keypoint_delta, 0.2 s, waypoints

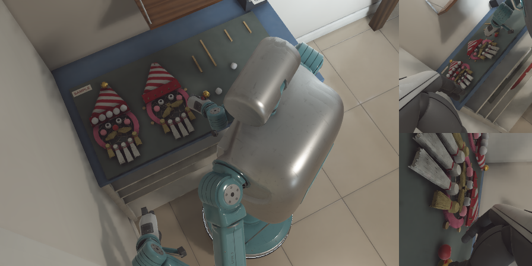R -27 1500 794, 20 70 69, -95 -3 31, 22, tips 15 21 125, 15 73 125, 6 44 74. L -168 1272 214, 0 100 0, 29 0 -96, 96, tips 15 12 123, 21 -106 124, 4 -106 125. Base. Camera 1553, -2 92 39, 100 2 0

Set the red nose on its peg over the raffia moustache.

R502514505503500502495499504t500500500i500500500m500500500
